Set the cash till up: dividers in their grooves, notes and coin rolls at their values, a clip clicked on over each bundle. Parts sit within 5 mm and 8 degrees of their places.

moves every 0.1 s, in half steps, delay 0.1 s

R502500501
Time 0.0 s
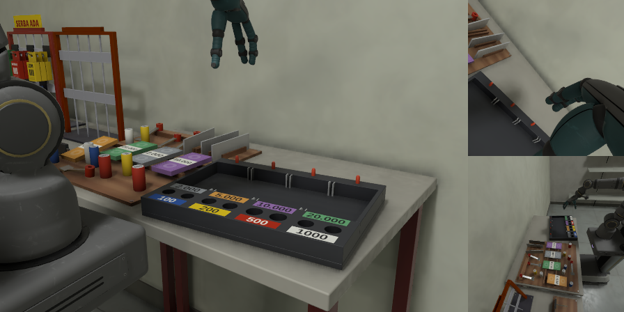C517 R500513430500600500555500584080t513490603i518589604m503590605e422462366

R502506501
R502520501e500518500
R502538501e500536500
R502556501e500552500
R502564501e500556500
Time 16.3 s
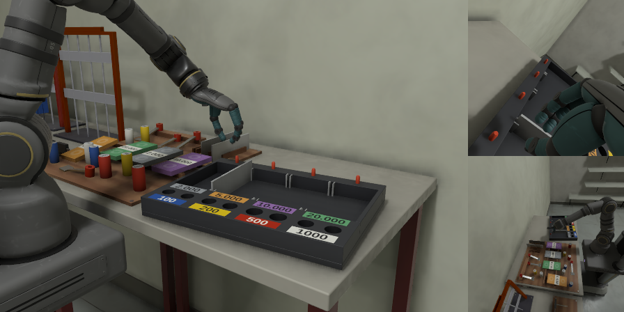C517 R498556476517598507581490442018t512524605i518555605m503554605e439482420

R489508632506500506500
R489508632
R487508631504498505500e547572589
R489508632505498503500
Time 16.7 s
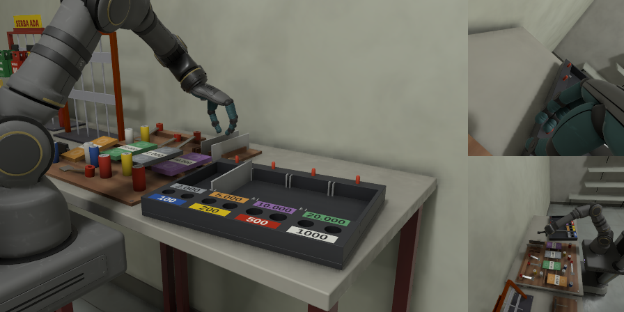C517 R496557499513599509581494442018t512524605i518555605m503554605e449492434

R487510631507500504500
R489514629507500504500
R490520609
R495526580503500502500
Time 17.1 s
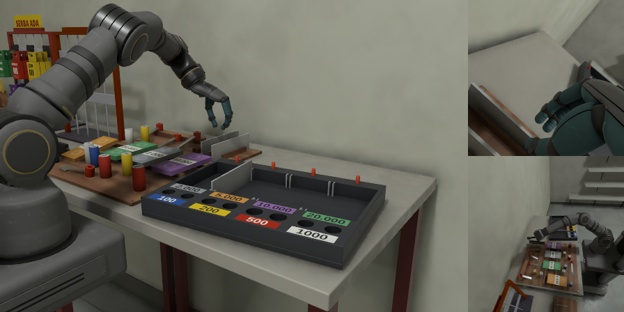C517 R493560520510599511581498442018t512524605i518555605m503554605e449507451

R497524548
hold
hold
hold
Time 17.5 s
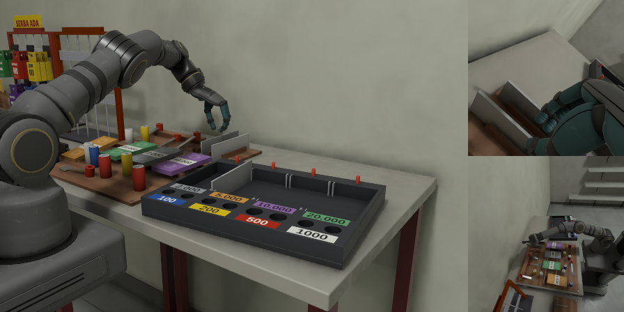C517 R492563526510599512581499442018t512524605i518555605m503554605e447515457

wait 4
R501498498
hold
hold
hold
R503514502
R507528504
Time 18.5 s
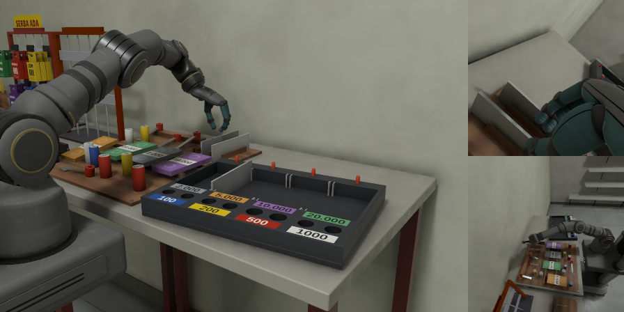C517 R492563526510599512581499442018t512524605i518555605m503554605e447514457

R507540504
R505540503
R502528501
hold
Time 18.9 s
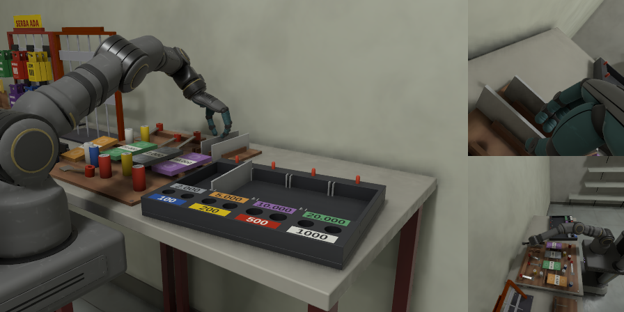C517 R493569527510599512581499442018t512524605i518555605m503554605e448517458

hold
hold
Rt500503500i500497500m500497500
Rt500505500i500495500m500494500
Rt500505500i500495500
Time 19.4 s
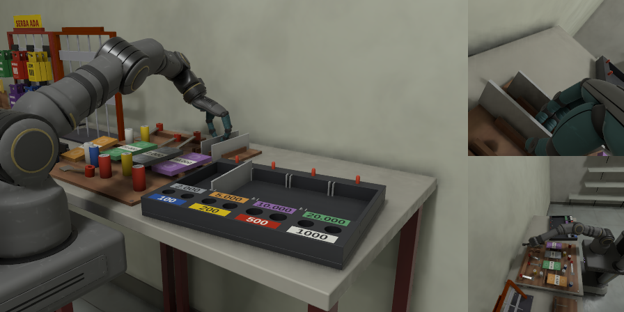C517 R493570527510599512581499442016t512525605i518554605m503553606e448517458

Rt500505500i500495500m500494500
Rt500505500i500495500m500494500
Rt500505500i500495500m500494500
Rt500505500i500494500m500495500
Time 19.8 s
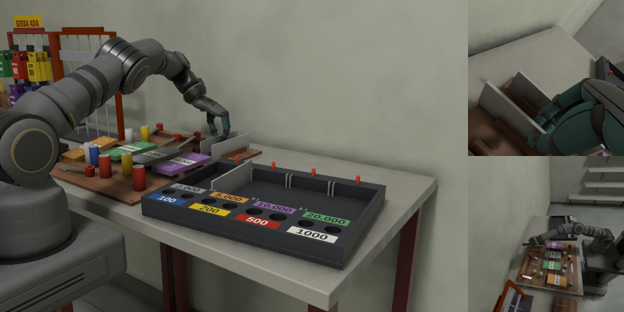C517 R493570527510599512581499442003t512531605i518548606m503546606e448517458

Rt500502500i500497500m500498499
Rt501512495i499493497m501495497
Rt503523489i499487493m501492495
Rt504529484i498483490m501490494
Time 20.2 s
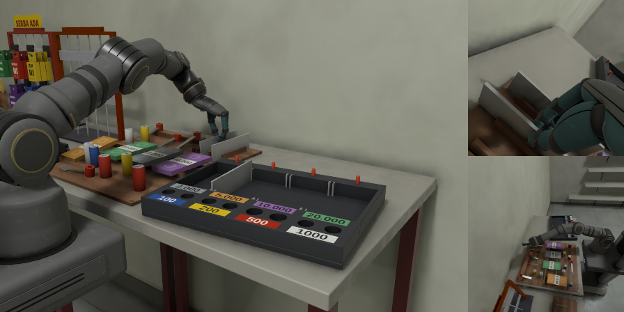C517 R493570527510599512581499442000t513532605i518545606m503544606e448517458

hold
Ri497482491m500489494
Rt503527486
hold
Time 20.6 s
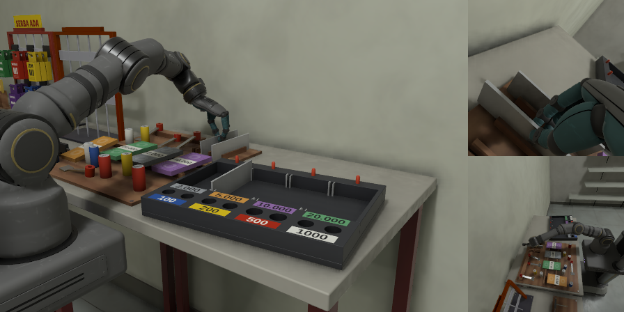C517 R493570527510599512581499442000t513534604i518545605m502544605e448517458

hold
R501476498
R501452498
R504422491
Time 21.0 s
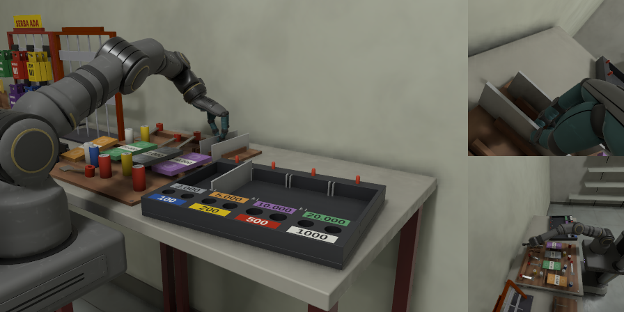C517 R493569527510599512581499442000t512534604i517544605m501544605e447517458

R507408478
R517412446501498498500e518430444
R525428416
R534452388501496498500
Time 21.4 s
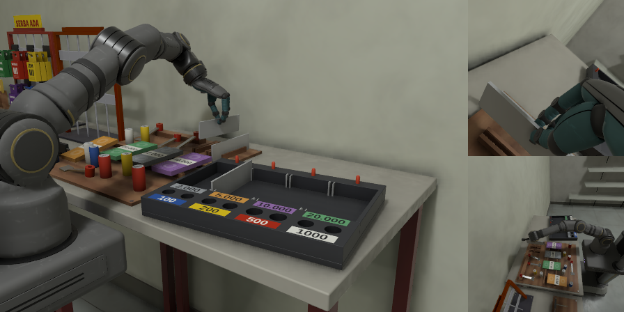C517 R495555523510599513582499442000t512534604i517545605m501543605e449507451

R535472375
R536488370
R537498368497498501500
R537502368497496501500
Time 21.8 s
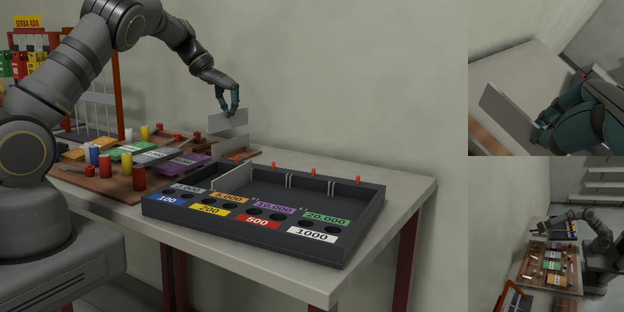C517 R501550502511598514583499444000t512534604i517545605m501543605e450492432

R537504368498496499500
R536504370
R537502371498498499500e449458432
R539502370498496499500t503527486e445466442
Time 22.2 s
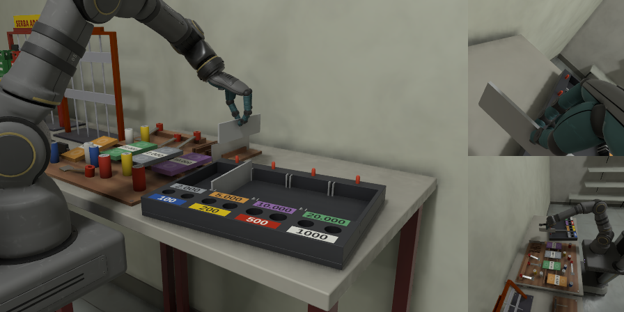C517 R507550481512598514584498445000t512534604i517545605m501543605e442483419

R539502370
R537506371500496500500
R536510373
R536522377500496500500
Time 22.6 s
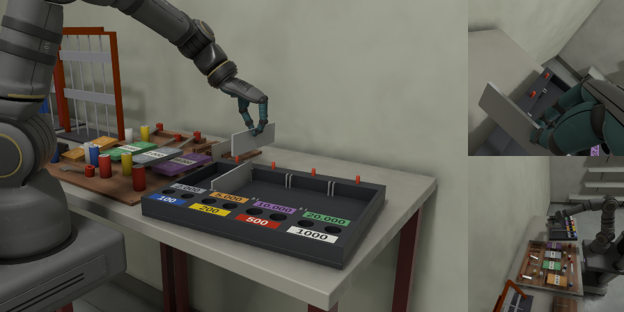C517 R514551459512598514585497447000t512534604i517545605m501543605e432478411

R534534388
R525544416498498499500
R514546449
R507536478
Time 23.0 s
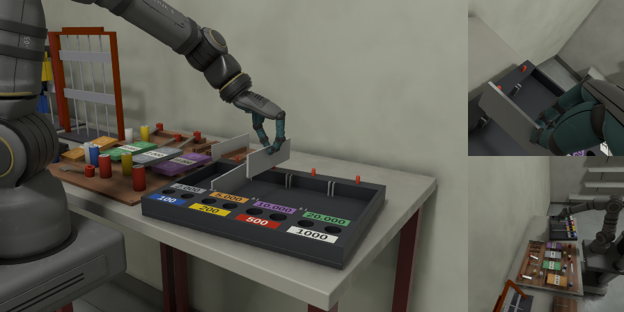C517 R519557442512598514586497449000t512534604i517545605m501543605e430478410

hold
hold
hold
Rt502527486i499481490m503489494
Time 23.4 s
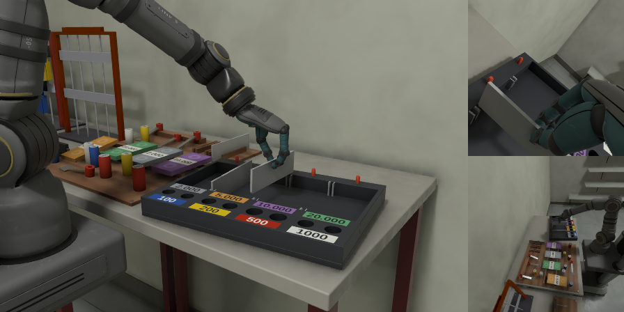C517 R520560440512598514586497449000t512534604i517545605m501543605e431478409

hold
R500500500500494500500
R500500500501486498500
R500504500502482497500i498483491m499489494
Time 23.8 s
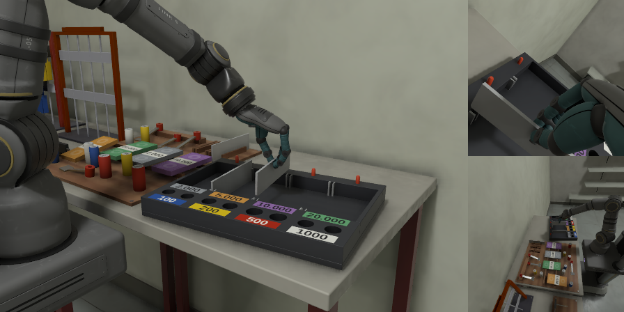C517 R520560440512598514587496450000t512534604i518544605m505544606e431478409

R500506500
R502510501
R503512499
R502514501
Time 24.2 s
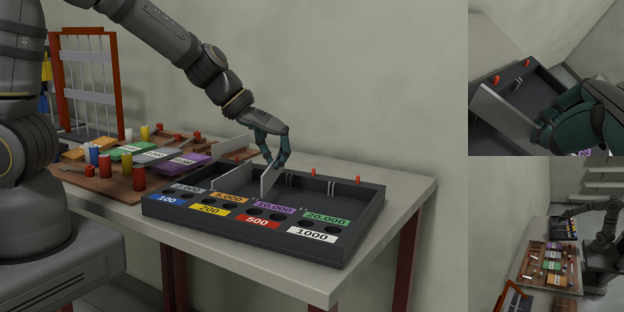C517 R520561440512598515590496456000t512534604i518544605m506545606e430478409

R500512500
R500512500
R500512500
R500514500
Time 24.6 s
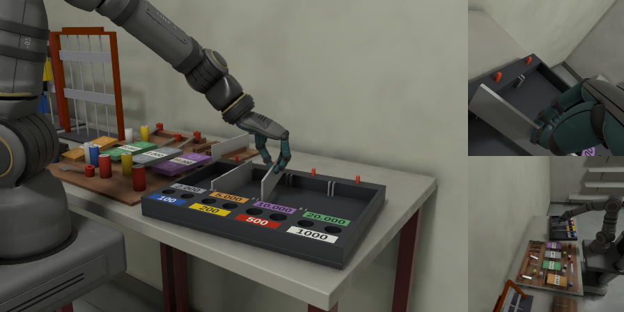C517 R520564440512598515590496456000t512534604i518544605m506545606e432478409

R502514501
R502514501t504527486m498488493
R502514501
R501514503
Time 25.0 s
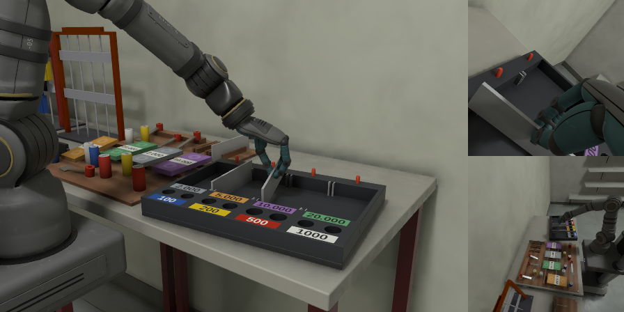C517 R520566440512598515590496456000t511534604i518543605m508545606e433478409

R501514503
R500514500
R500514500t505527486i498484492m496487492
R501512498
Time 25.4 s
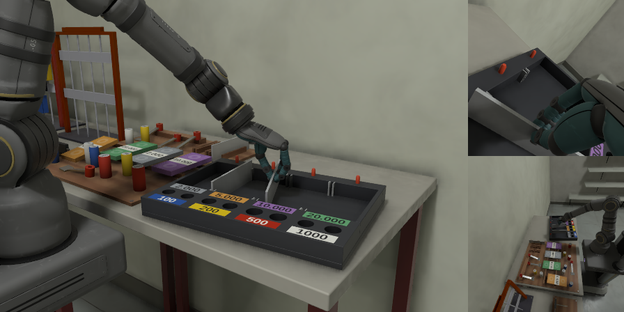C517 R520568440512598515590496456000t511534604i518543605m508545606e435479409

R502512501
R502514501
R500516500t506527486m497486492
R500516500
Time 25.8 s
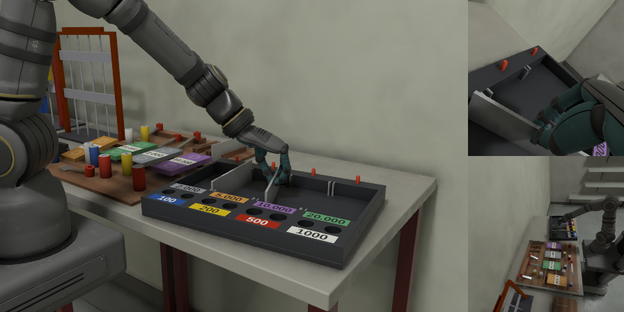C517 R520569440513598515590495456000t512534604i518543605m507545605e436479409

R500516500
R500516500501500503500
Rt505527486i498484491m500488494
hold
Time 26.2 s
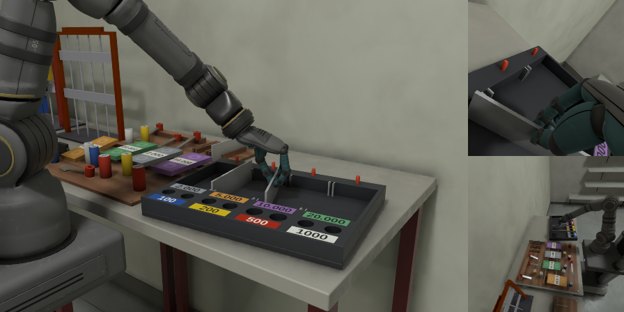C517 R520570440513598516590495456000t511534604i518543605m503545606e436479409

hold
R501500498
R501486498
R501470498
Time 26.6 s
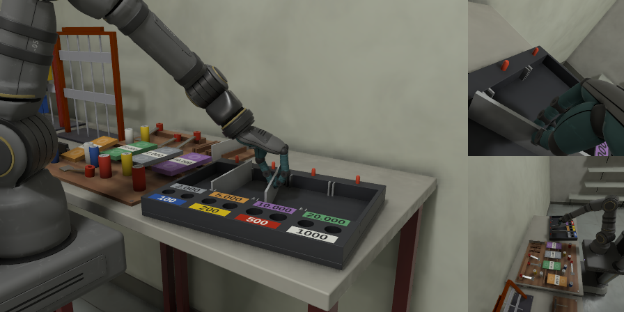C517 R520569440512598516590496456000t510534604i518543604m501545606e435479409

R502458501
R500452500
R502456501
R502470501
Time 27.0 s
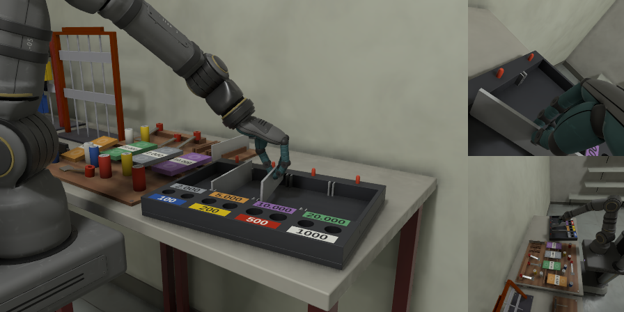C517 R520563440512598516590496456000t511534604i518544605m501545606e431478409

R502484501
hold
hold
hold
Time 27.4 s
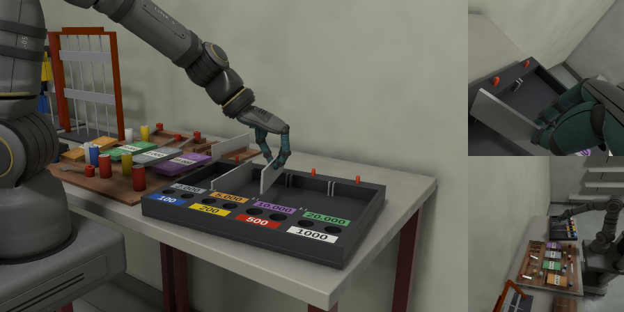C517 R520560440512598516590496456000t511534604i518544605m501545606e430478409

R500500500
hold
R500500500499506497500
R500498500501514496500
R500498500499524494500
R500498500500528493500
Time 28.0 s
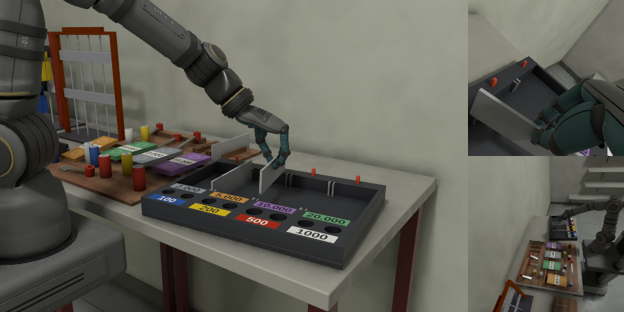C517 R520560440515598515587495450000t511534604i518544605m501545606e430478410

R500500500500526493500
R500500500501516496500
R500500500
hold
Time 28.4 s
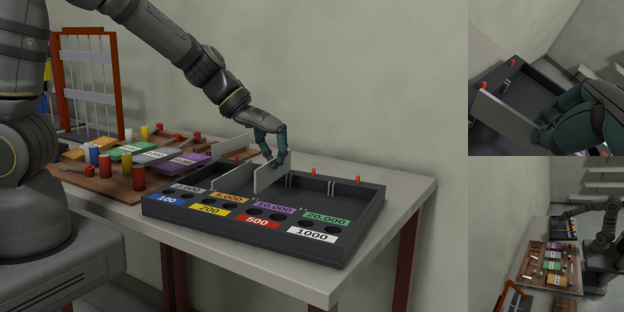C517 R520560440519597513580492441000t511534604i518544605m501545606e431478410

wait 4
R500502500
hold
hold
hold
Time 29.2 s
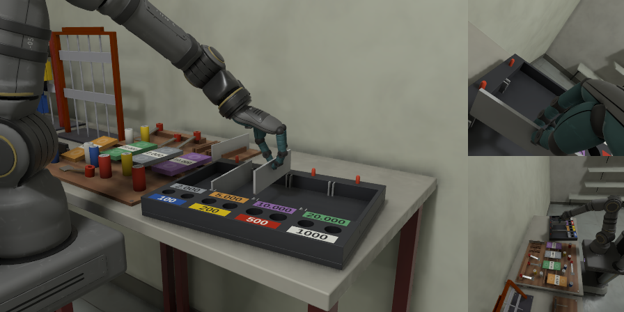C517 R520560440519597513580492441000t511534604i518544605m501545606e431478410

R502500501
R502504501
R502508504
R502512501
R502514501
R502514501
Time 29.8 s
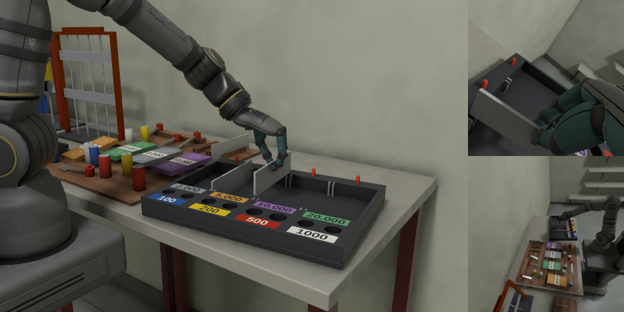C517 R520562440519597513580492441000t511534604i518544605m501545606e433478410

R502514501
R500514500
R500514500
R500514500
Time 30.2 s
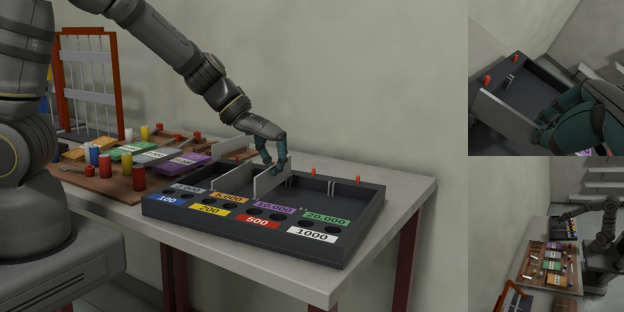C517 R520564440519597513580492441000t511534604i518544605m501545606e434479410

R502516501501500503500
R502516501
R502516504
R501518503
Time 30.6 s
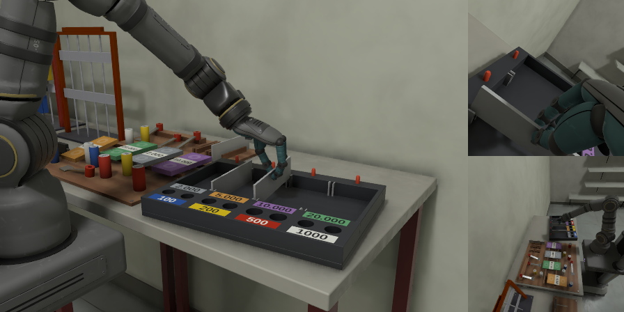C517 R520566440519597513580493441000t511534604i518544605m501545606e436479410

R501518503
R501518503
R501516503
R501516503
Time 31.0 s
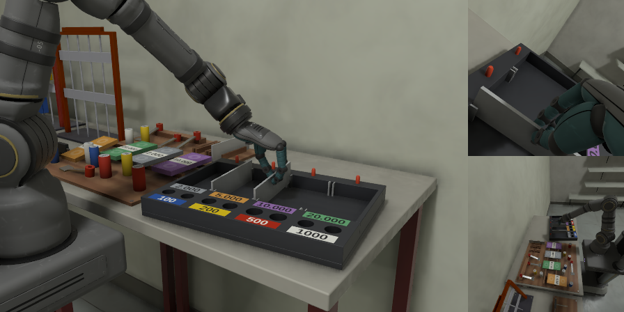C517 R520568440518597513580493441000t511534604i518544605m501545606e437480410

R502518501500500500500
R500518500e516506494
R500518500
hold
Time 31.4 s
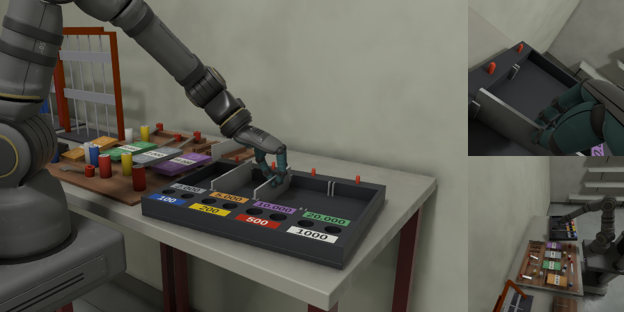C517 R520570440519597513580492441000t511534604i518544605m501545606e439480410

hold
hold
R500510500t504521491i499487494m503491496
R501504503t501507498i500495499m501497499
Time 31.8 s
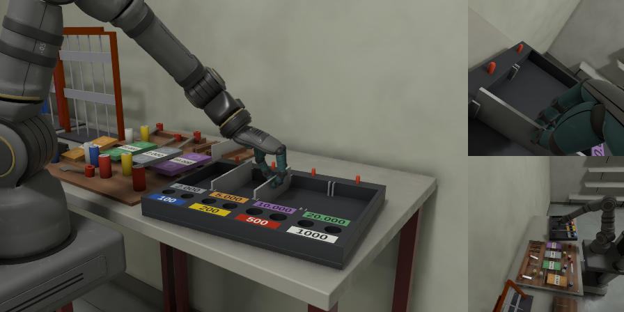C517 R520570440519597513580492441000t511534604i518544605m501545606e439480410

R501502503t500499500i500501500m499500500
Rt500499500i500501500m499501500
Rt500498499i500502499m499502499
Rt500498499i500502499m500502499
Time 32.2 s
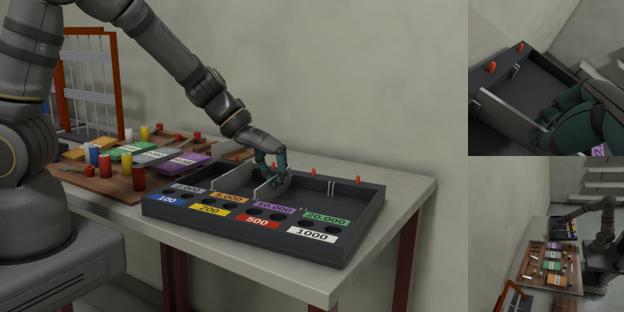C517 R520570441519597513580493441002t511532604i518546605m500547606e439480410

R500500500t500494500i500506500m500507499
Rt501493500i500508500m501509499
Rt502495501i500506501m502506500
R501496498m502502500
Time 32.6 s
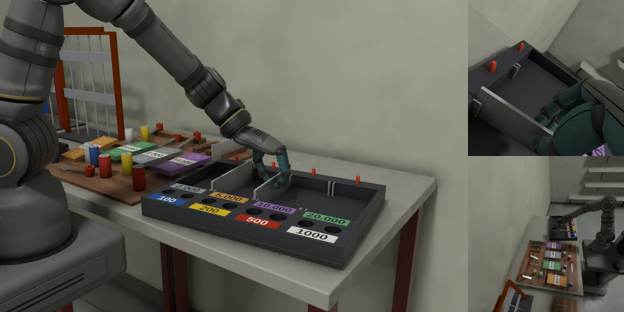C517 R520570441518597513580493441015t512526604i518553605m501555605e438480410

R502480501t501498501
R502456501i500501500m501500500
R499426504m501500500
R497408512
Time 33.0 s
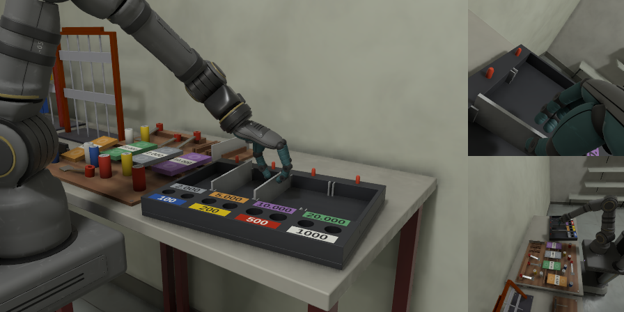C517 R520564441519597513580493441018t512524605i518554605m503555605e435479410

R491412542499500502500
R485430574
R478460605499500504500
R474482619
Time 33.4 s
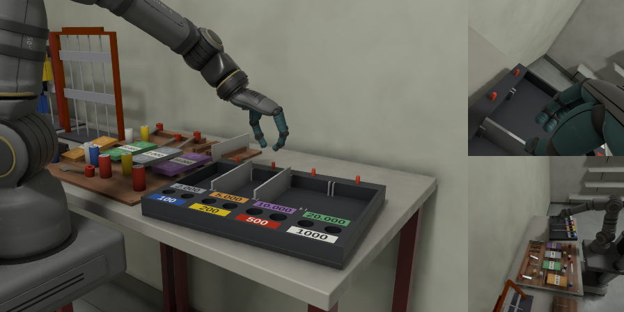C517 R518551450518598513580493441018t512524605i518555605m503555605e431478411

R471502627499500504500
R470512629499500504500
R471518630
R471520630501500506500
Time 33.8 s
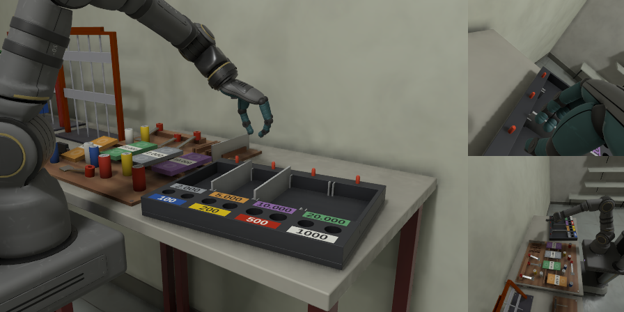C517 R512552472515598512580495441018t512524605i518555605m503555605e442482417

R470520629e565552565
R470520629502498504500e557558574
R470520629501498503500
R470520629499498504500
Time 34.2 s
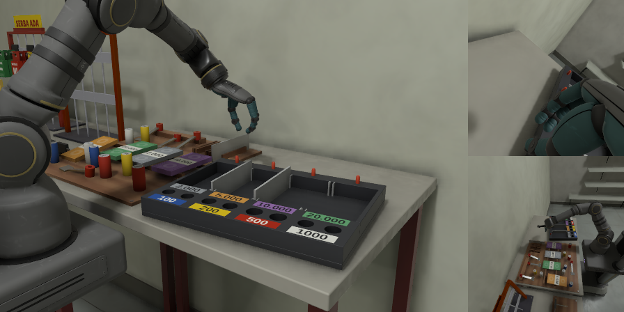C517 R507556493512598513581497441018t512524605i518555605m503555605e452492429

R472524625499500504500
R472526621
R479532597501500503500
R483534568
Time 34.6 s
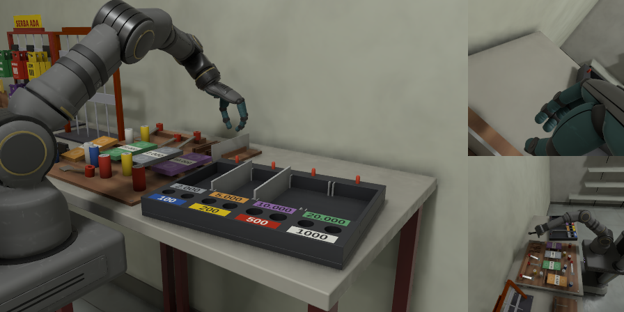C517 R501560514510599512581499441018t512524605i518555605m503555605e453505446

R493526536
hold
hold
hold
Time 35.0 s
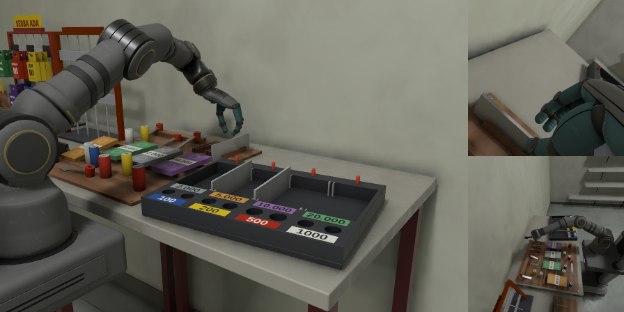C517 R500563518510599512581499441018t512524605i518555605m503555605e453510451

hold
hold
hold
R501498498
R501496498
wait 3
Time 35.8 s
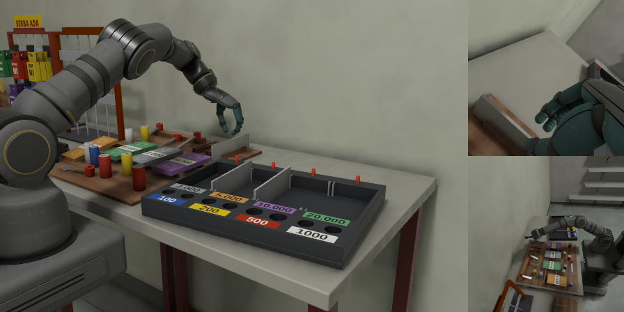C517 R500563518510599512581499441018t512524605i518555605m503555605e453509450

R500514500
R500530500
R501540498
R501538498502500501500
R501526498
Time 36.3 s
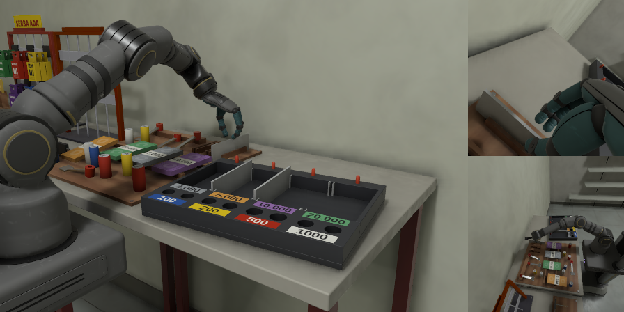C517 R500568518510599512581499441018t512524605i518555605m503555605e453510451

hold
R500504500
hold
hold
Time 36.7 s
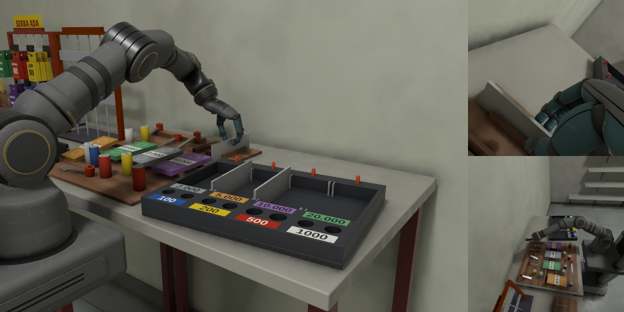C517 R500570518509599513581500441018t512524605i518555605m503555605e454511451

hold
Rt500506500i500495500m500495500
hold
Rt500506500i500495500m500495500
Rt500506500i500495500m500495500
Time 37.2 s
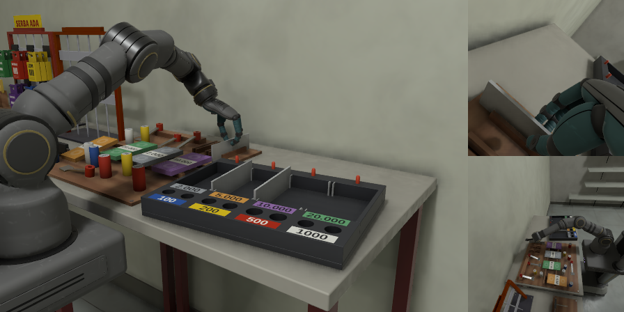C517 R500570518509599513581500441009t512529605i518550605m503550605e453511451

Rt500505500i500495500m500495500
Rt500505500i500494500m500495500
Rt500505500i500494500m500495500
Rt501507498i500496498m500498499
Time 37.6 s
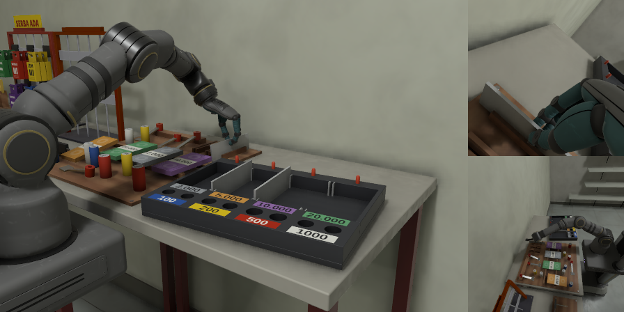C517 R500570518509599513581500441001t512532605i518546606m503546606e453511451

R501500498t502518492i499490495m500496497
Rt504528485i498484491m501493495
Rt504529484i498482490m501491495
Ri498480490m501490495
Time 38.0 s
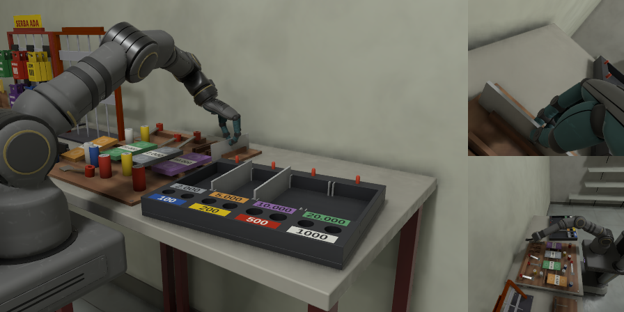C517 R500570518509599513581500441000t513535604i519546605m504546605e454511451

hold
hold
R500474500t503527486
R501450496
